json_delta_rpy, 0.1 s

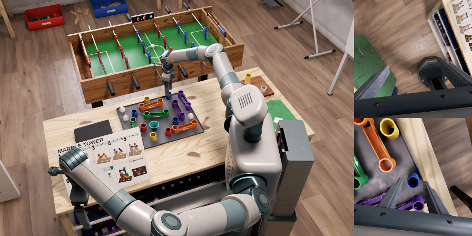R 422 -815 69, 0 0 -100, -21 -98 0, 54. L 628 272 501, 0 0 -100, 0 -100 0, 128. Base. Camera 295 916 1610, 3 -70 -72, -100 -3 -2

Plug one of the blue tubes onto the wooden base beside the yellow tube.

{"right": {"position": {"x": -0.6, "y": -0.5, "z": -7.8}}}
